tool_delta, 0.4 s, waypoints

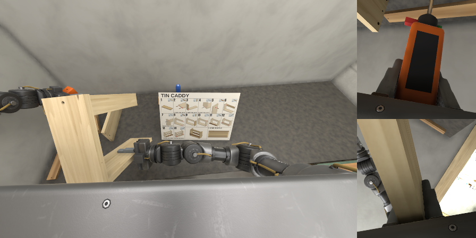R -231 530 158, -98 19 5, 10 68 -73, 18. L -563 542 496, 31 64 71, -92 1 39, 42. Base. Camera 764, 0 85 53, 100 0 0

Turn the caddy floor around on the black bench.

R479534508500485554483 L499499498500500500490 B500500500
